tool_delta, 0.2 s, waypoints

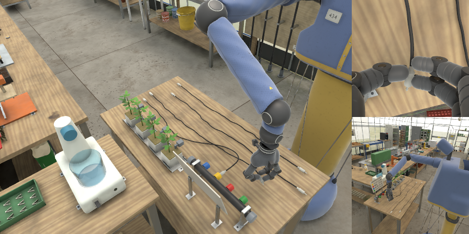R 276 926 610, 0 100 -1, 97 1 25, 2, tips 0 -14 158, 15 11 160, -15 12 160. Base. Camera 1849, -5 67 74, 100 8 0

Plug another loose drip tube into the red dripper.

R503495490501500519498t500511494i500491495m500489495
